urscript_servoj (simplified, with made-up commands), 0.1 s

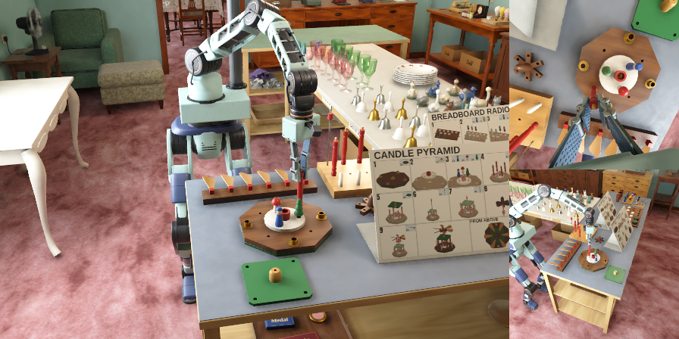R joints -39 54 -32 69 29 64 -25, 606 230 147, 0 0 -100, 50 -86 0, 16. Torso joints 358. Base. Camera 1815 -101 794, -88 14 -45, 17 99 -2
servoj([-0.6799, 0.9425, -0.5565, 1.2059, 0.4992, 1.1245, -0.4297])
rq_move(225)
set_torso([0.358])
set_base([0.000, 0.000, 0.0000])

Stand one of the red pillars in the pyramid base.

rq_move(191)
